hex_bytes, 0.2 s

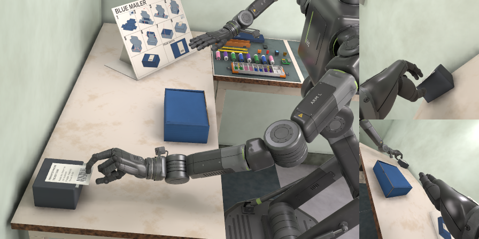R 177 732 1551, -37 87 -33, -65 -49 -58, 30, tips 55 104 74, 27 143 97, 4 154 102, -18 145 98, -40 124 84. L -158 797 911, -82 53 -21, 54 84 -2, 31, tips 15 -24 124, 24 -70 126, 6 -70 125, -10 -40 66, -21 -39 60. Base. Camera 1694, 5 55 83, 100 -9 0

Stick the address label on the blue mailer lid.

800800800800800800B138008008008008008008008008008008008008008008008227B388C800800800AE7800800800800800800800800800800800800800800800800800800
